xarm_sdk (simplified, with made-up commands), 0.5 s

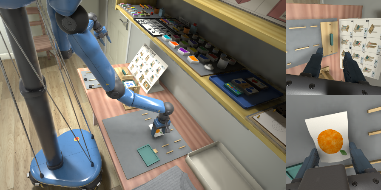R 521 -391 51, -1 1 -100, 100 -6 -1, 69. L 421 380 309, 53 0 -85, 83 -23 51, 46. Base. Camera -29 -920 954, 44 63 -64, 88 -44 17
right.set_servo_cartesian([521.1, -391.3, 50.7, -179.7, -0.7, 86.8])
right.set_gripper_position(622)
left.set_servo_cartesian([421.2, 379.6, 308.5, 148.8, -7.0, 78.4])
left.set_gripper_position(413)
base.move(0.0, 0.0, 0.0)

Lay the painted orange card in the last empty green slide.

right.set_servo_cartesian([419.8, -453.4, 59.3, -176.7, -5.1, 66.0])
right.set_gripper_position(616)
left.set_servo_cartesian([420.6, 379.3, 309.0, 148.7, -7.1, 78.4])
base.move(0.1, 0.1, 0.0)
